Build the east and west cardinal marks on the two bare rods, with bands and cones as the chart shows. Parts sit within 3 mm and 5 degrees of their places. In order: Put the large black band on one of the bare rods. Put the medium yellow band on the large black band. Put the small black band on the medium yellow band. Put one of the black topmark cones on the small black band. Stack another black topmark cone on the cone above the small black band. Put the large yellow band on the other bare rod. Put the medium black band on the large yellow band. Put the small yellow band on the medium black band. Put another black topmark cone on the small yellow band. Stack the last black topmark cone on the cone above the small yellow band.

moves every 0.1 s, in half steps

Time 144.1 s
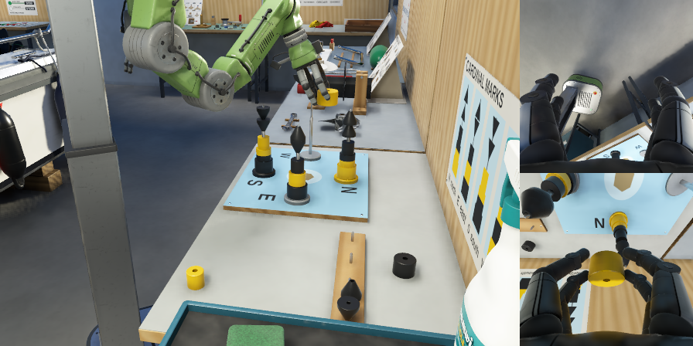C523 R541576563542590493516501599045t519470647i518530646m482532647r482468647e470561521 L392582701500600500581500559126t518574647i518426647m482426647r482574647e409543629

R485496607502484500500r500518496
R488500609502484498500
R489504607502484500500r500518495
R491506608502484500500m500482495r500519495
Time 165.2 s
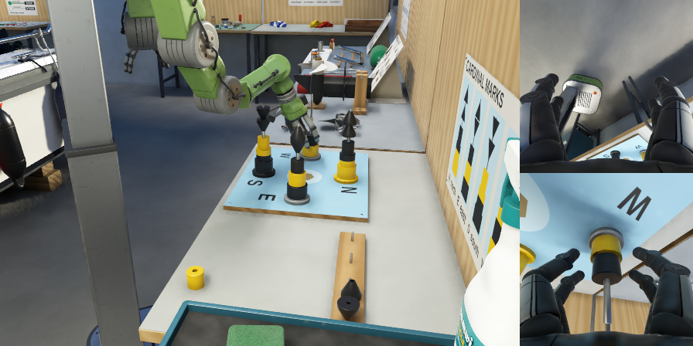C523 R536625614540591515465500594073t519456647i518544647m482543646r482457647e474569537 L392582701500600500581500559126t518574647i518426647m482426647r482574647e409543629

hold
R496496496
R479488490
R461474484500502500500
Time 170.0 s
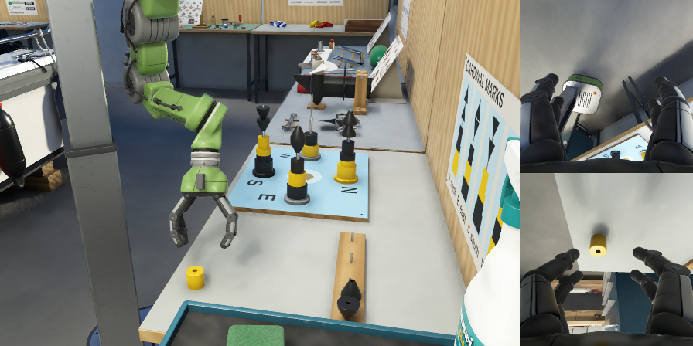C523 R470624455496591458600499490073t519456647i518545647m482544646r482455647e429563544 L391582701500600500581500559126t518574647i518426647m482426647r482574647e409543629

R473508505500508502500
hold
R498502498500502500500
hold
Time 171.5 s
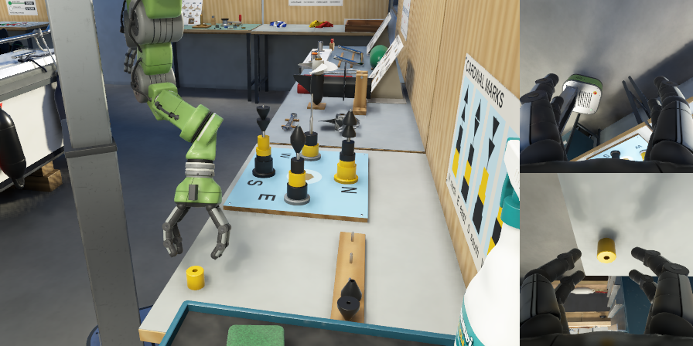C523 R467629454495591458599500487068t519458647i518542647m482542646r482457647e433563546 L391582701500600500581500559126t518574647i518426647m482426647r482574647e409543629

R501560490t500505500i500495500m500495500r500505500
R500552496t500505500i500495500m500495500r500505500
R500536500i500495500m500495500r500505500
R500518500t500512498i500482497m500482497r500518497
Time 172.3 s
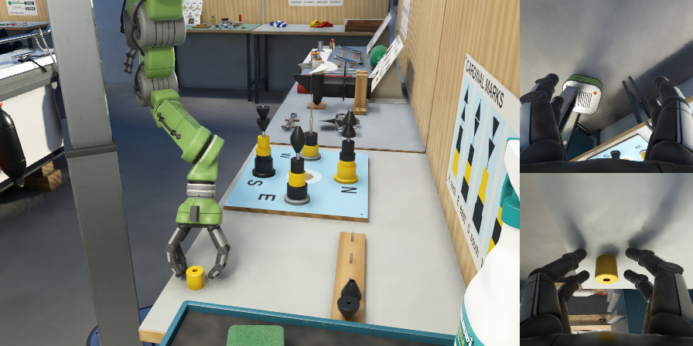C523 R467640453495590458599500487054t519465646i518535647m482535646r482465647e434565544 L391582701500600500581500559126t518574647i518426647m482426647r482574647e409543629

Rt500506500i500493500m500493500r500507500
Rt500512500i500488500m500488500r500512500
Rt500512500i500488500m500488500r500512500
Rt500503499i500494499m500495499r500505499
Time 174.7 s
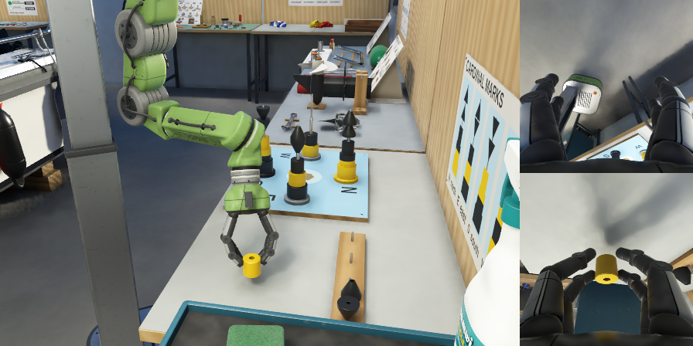C523 R495632452505590458599500513026t519479647i518521646m482523647r482477647e431571525 L391582701500600500581500559126t518574647i518426647m482426647r482574647e409543629

R605476517502474500500r500511497
R600472527500472498500m500489497
R594466538500472498500r500512496
R585462551502470500500m500488496
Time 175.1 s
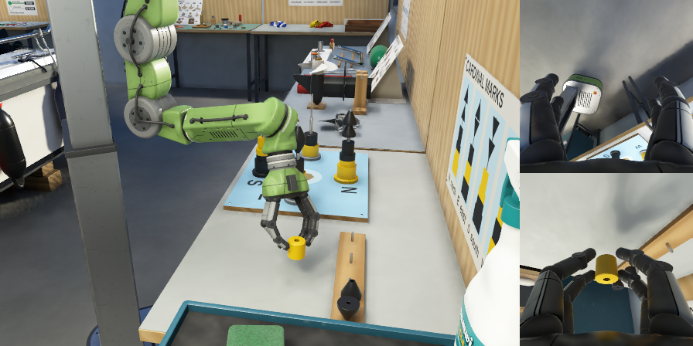C523 R517626458514590459595501532026t519479647i518521646m482523647r482477647e437574513 L392582701500600500581500559126t518574647i518426647m482426647r482574647e409543630

R576456560502470500500
R565454567502470498500r500513496
R559452573502470498500m500487496
R550450578502470500500r500514496
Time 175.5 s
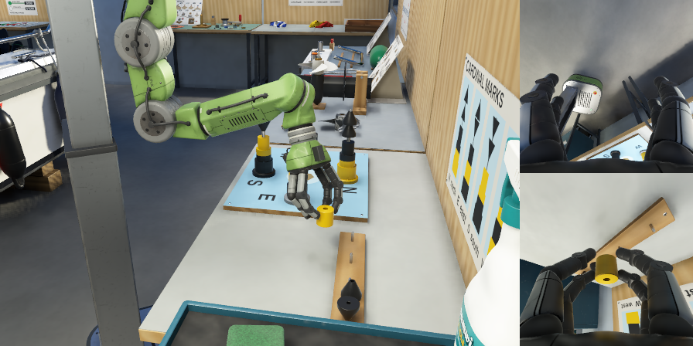C523 R533615475523590464584501555026t519479647i518521646m482523647r482477647e443574507 L392582701500600500581500559126t518574647i518426647m482426647r482574647e409543629

R541448583502470500500
R533448586502470500500m500486496
R529446588502470500500r500515496
R525446587502470500500r500515495
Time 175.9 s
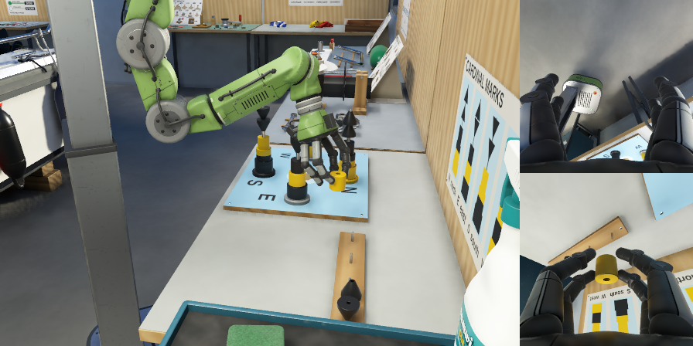C523 R541604495530590470570501572026t519479647i518521646m482523647r482477647e449574505 L392582701500600500581500559126t518574647i518426647m482426647r482574647e409543629

R521446589502470500500m500485495r500516495
R517446590502470500500
R512448592502470500500
R508450591502470500500m500484495r500517495
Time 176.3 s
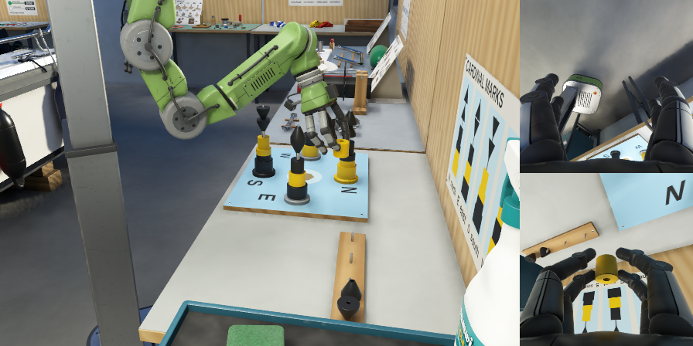C523 R544592515536590477552500585026t519479647i518521646m482523647r482477647e457572506 L392582701500600500581500559126t518574647i518426647m482426647r482574647e409543629

R504452593502470500500
R502454595502470500500r500517494
R500458595502470500500r500518494
R498462598502470500500m500483495
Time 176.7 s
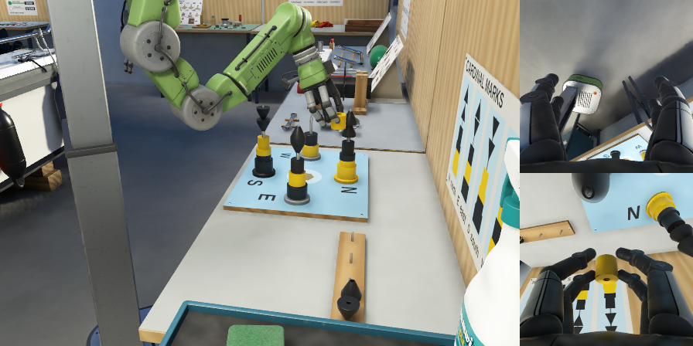C523 R545584534540590485535500594026t519479647i518521646m482523647r482477647e464569510 L392582701500600500581500559126t518574647i518426647m482426647r482574647e409543629

R493468600502470500500
R491472600500470500500r500519494
R489478599500470500500m500482495
R489484601502472500500m500482494
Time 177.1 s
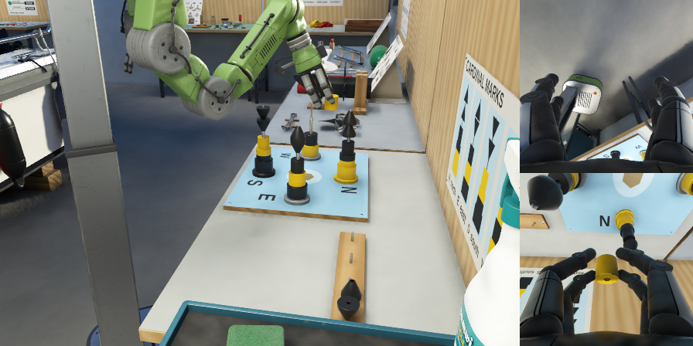C523 R542578560542590494511501599026t519479647i518521646m482523647r482478647e470565518 L392582701500600500581500559126t518574647i518426647m482426647r482574647e409543629

R489488603502472500500m500481494r500519493
R487494603502472500500
R485498603502472500500m500480493
R485500603502474500500r500520493
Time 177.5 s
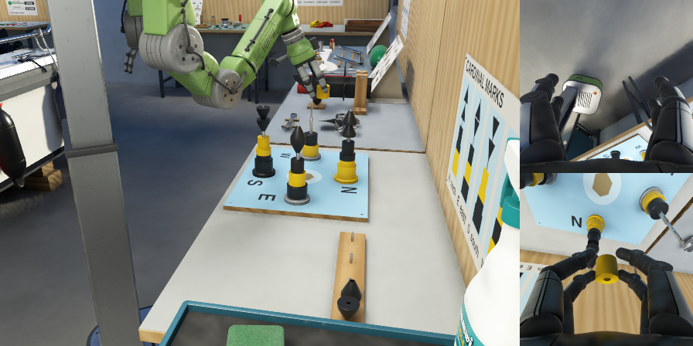C523 R540577580542591502494501600026t519479647i518521646m482523647r482478647e474563528 L392582701500600500581500559126t518574647i518426647m482426647r482574647e409543629

R487504603502474500500
R487508603502472500500m500479493
R489510601502472500500
R490508589504476500500r500521493
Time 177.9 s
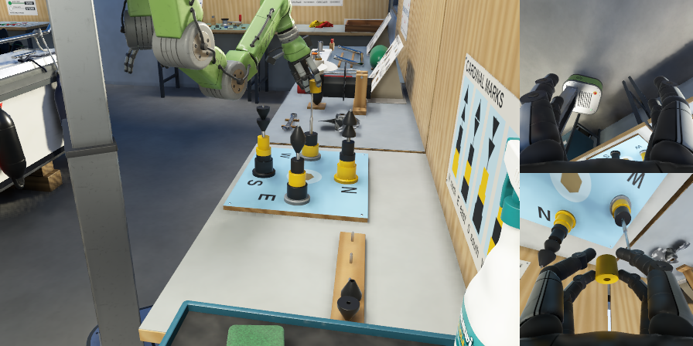C523 R537579606540591510472501596026t519479647i518521646m482523647r482478647e477560540 L392582701500600500581500559126t518574647i518426647m482426647r482574647e409543629

R495508570504482500500m500479492
R497506544502488498500m500478492r500521492
hold
R500500498502498500500m500478492r500522492
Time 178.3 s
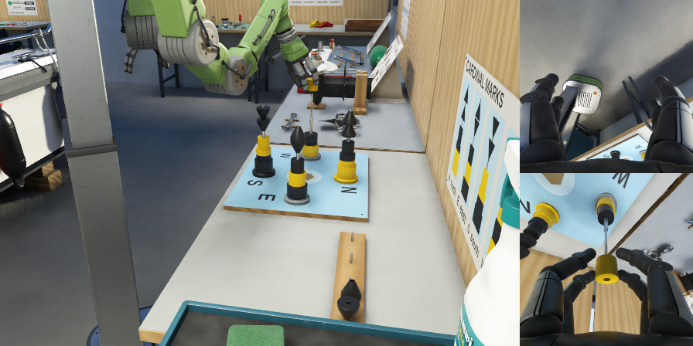C523 R536580615540591514465501594026t519479647i518521646m482523647r482477647e478558546 L392582701500600500581500559126t518574647i518426647m482426647r482574647e409543629

hold
Rm500477492
hold
Rm500477491r500523491
R498500498
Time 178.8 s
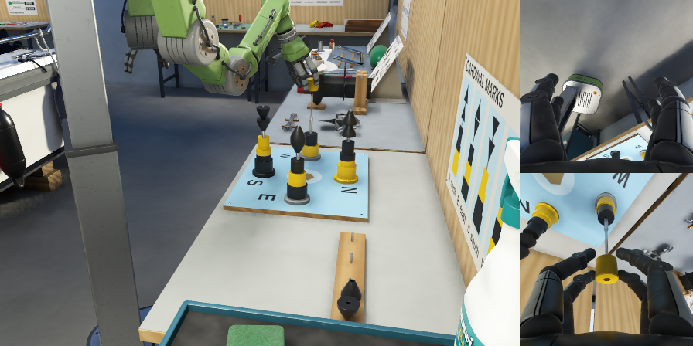C523 R536580614539591514465500594026t519479647i518521646m482523647r482477647e478559545 L392582701500600500581500559126t518574647i518426647m482426647r482574647e409543629

R498504498m500476491
R498510498
R498516498r500524491
R498528496
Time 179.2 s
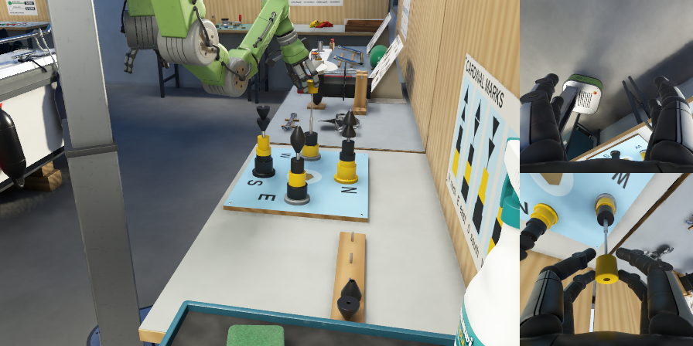C523 R536582615539591514465500594026t519479647i518521646m482523647r482477647e478559545 L392582701500600500581500559126t518574647i518426647m482426647r482574647e409543629

R500542496m500475491
R500552496r500524490
R498560498r500525490
R498564498m500475490
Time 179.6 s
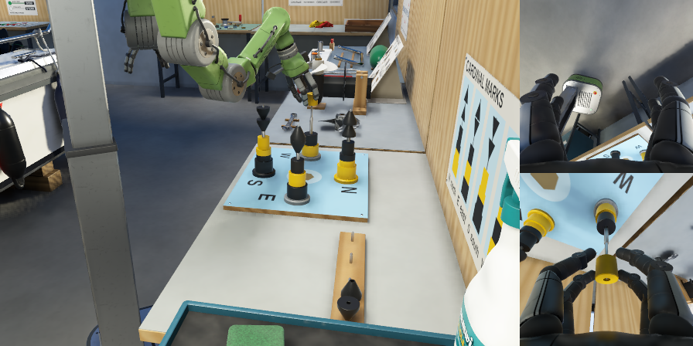C523 R536593615539591514465501594026t519479647i518521646m482522647r482477647e477563542 L392582701500600500581500559126t518574647i518426647m482426647r482574647e409543629

R498564498
R498566496m500474490
R498570496
R498566498r500526489
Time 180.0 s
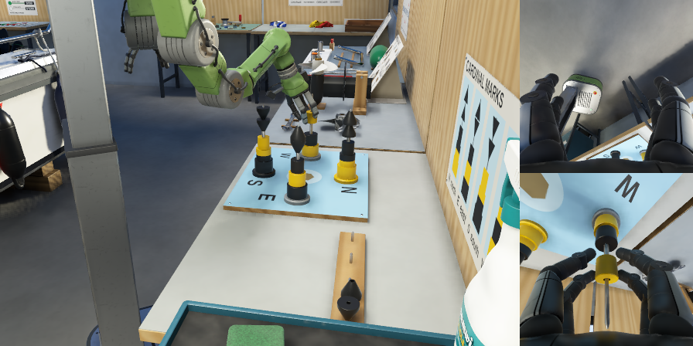C523 R536608614539591514465501594026t519479647i518521646m482522647r482477647e475566539 L392582701500600500581500559126t518574647i518426647m482426647r482574647e409543629

R498548498
R498528498
R498512498m500473489
Rr500527489
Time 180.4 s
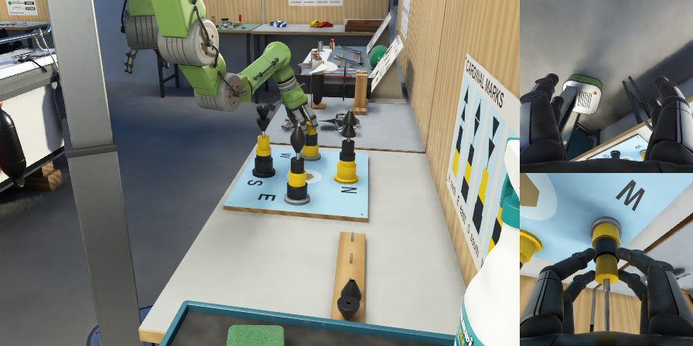C523 R536616615539591514465500594026t519479647i518521646m482522647r482478647e474567538 L392582701500600500581500559126t518574647i518426647m482426647r482574647e409543629

hold
hold
Rt500498501i500502501m500501501r500499501
Rt500487504i500514504m500512504r500488504
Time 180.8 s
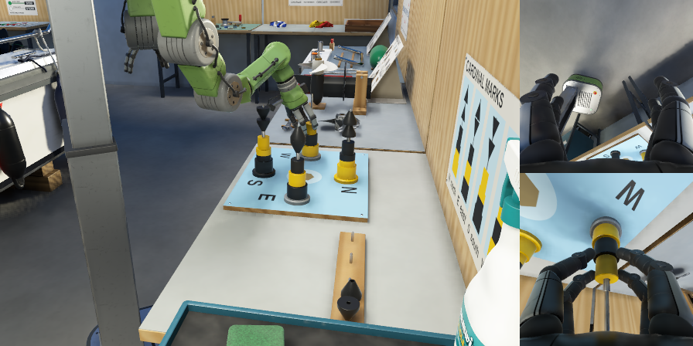C523 R536616615539591515465500594029t519477647i518522647m482523647r482476648e474567538 L392582701500600500581500559126t518574647i518426647m482426647r482574647e409543629

Rt500468504i500532504m500531504r500470504
Rt500459501i500542501m500544500r500457500
Rt500461496i500539497m500539496r500461496
Rt500478495m500524495
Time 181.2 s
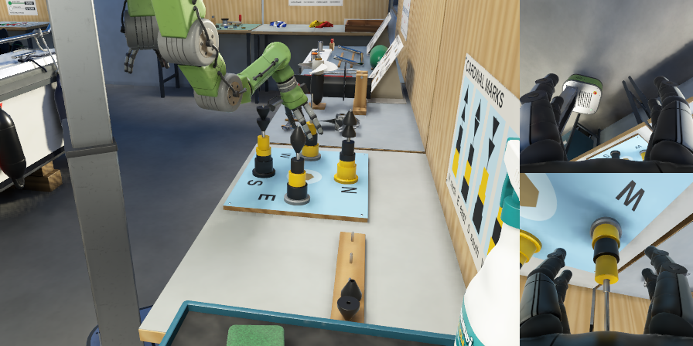C523 R536616615539591514465500594121t519431649i518567649m482568649r482432649e474567538 L392582701500600500581500559126t518574647i518426647m482426647r482574647e409543629

Rt500490497i500511497
hold
hold
R496496496t500501500m500499500
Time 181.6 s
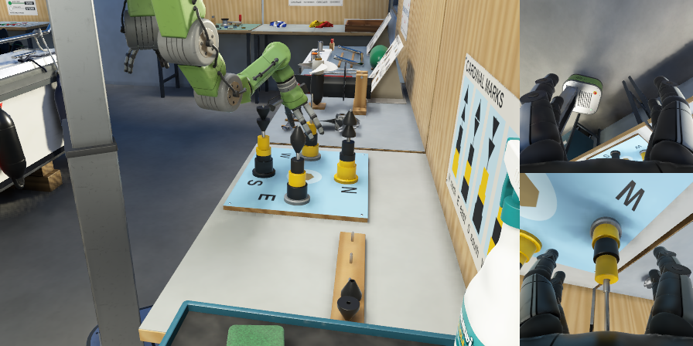C523 R536616615539591514465500594126t519426647i518573647m482574647r482427647e474567538 L392582701500600500581500559126t518574647i518426647m482426647r482574647e409543629

R481488490t500510500i500494500m500494500r500505500
R463476484500504500500t500512500i500489500m500489500r500511500
R458454477500512504500t500511499i500490499m500489499r500511499
R461434472499518506500t500508499i500491499m500489499r500510499
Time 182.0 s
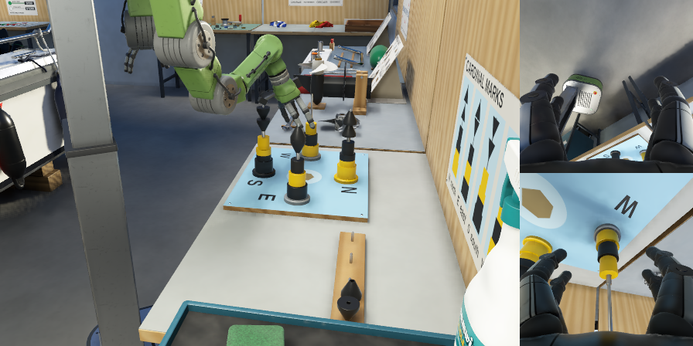C523 R530611612539591513468500595110t519438647i518563647m482563647r482437647e471568536 L392582701500600500581500559126t518574647i518426647m482426647r482574647e409543629

R468418460497522508500t500506500i500490500m500489500r500510500
R477410449497524510500t500505500i500489500m500487500r500512500
R491412437497524510500t500505500i500488500m500487500r500512500
R504422422497522510500t500506500i500489499m500488496r500511498
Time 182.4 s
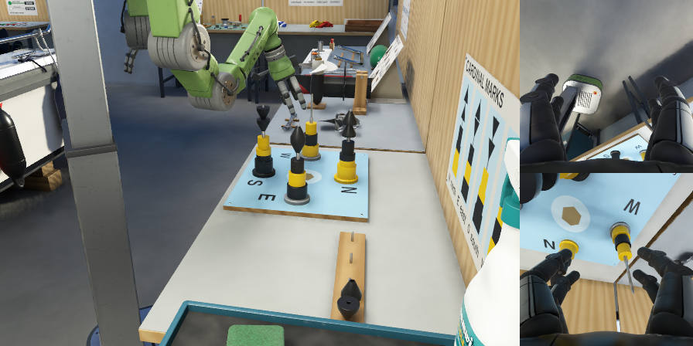C523 R525590599535594506486499599087t519446647i518549647m482546646r482452647e471566535 L392582701500600500581500559126t518574647i518426647m482426647r482574647e409543629

R517438411497520510500t500507500i500489493m500488489r500512492
R528450404497518510500t500508500i500488488m500489486r500513487
R537464399497518508500t500509497i500491489m500496493r500505493
R543474396497518508500t500509493m500497495r500504493
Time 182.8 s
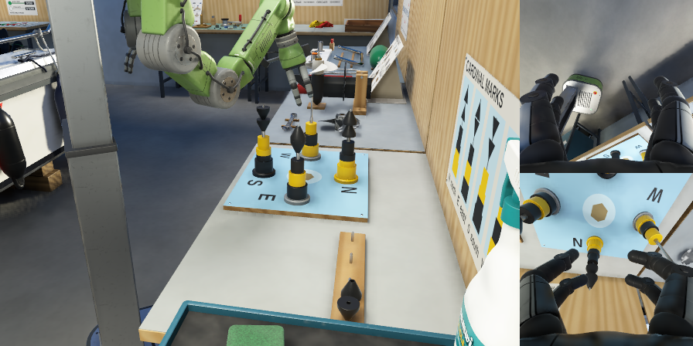C523 R532581579530596501499499600062t519457645i518535635m482534634r482465636e473562528 L392582701500600500581500559126t518574647i518426647m482426647r482574647e409543629

R545484394497518508500t500509490i500498496m500499498r500502496
R545490394497518506500
R545498394499520506500t500504494i500499498
R543502394499520506500t500503495
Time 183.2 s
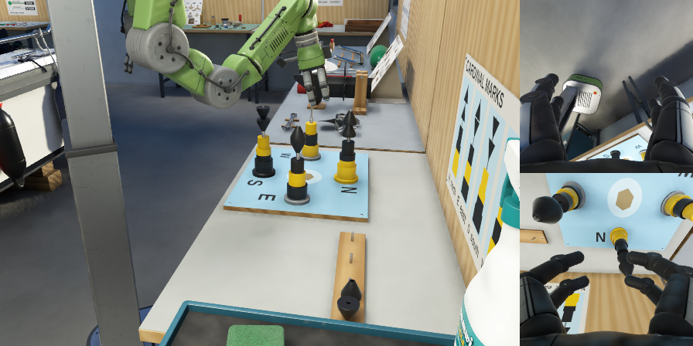C523 R542579557524597498513499599052t519465635i518533632m482533632r482467632e474560520 L392582701500600500581500559126t518574647i518426647m482426647r482574647e409543629

R538508391499522506500t500503501i500495499m500495499r500505499
R532514391499524506500t500499501i500501500m500500499r500500499
R526522390499526506500t500501500i500499500m500499500r500501500
R520528391499528506500t500501496i500502500m500502500r500498500
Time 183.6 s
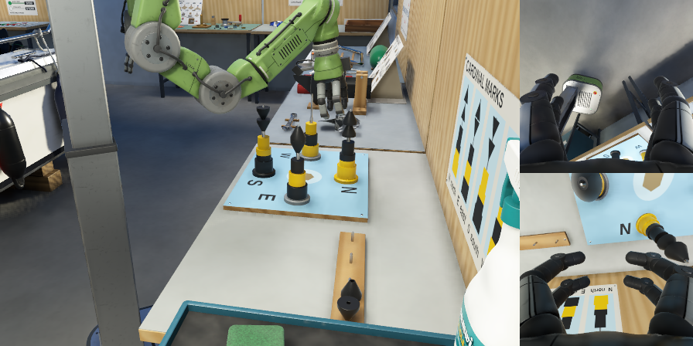C523 R548583534519598495530499595050t519466634i518532632m482532631r482469632e475560514 L392582701500600500581500559126t518574647i518426647m482426647r482574647e409543630

R510534390501532506500t500501497
R501540394501534506500
R495544395502536504500
R491546396502538504500
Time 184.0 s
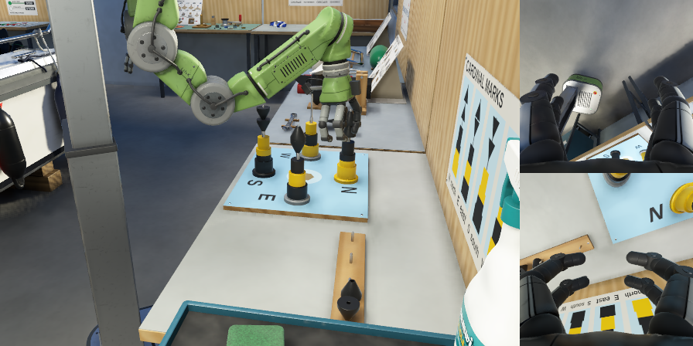C523 R549591514513599493551499586050t519467632i518533632m482533631r482468632e473565508 L392582701500600500581500559126t518574647i518426647m482426647r482574647e409543630

R487550400501538506500
R487552400503538506500
R487550400504538504500
R489548400504536504500
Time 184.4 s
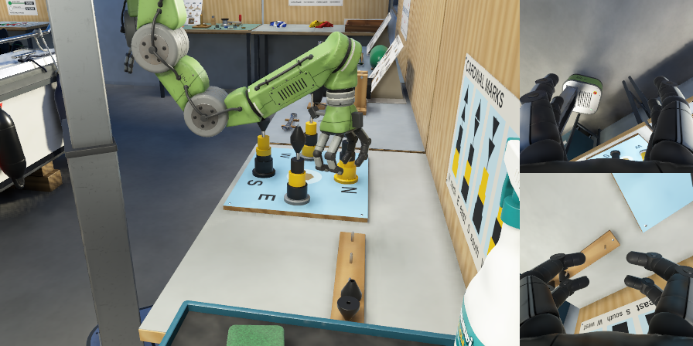C523 R546603490506600494575499566050t519467632i518533632m482533631r482468632e472570504 L392582701500600500581500559126t518574647i518426647m482426647r482574647e409543630

R491550398504536504500
R493548397504536502500
R495546397504534502500
R495546397504534502500
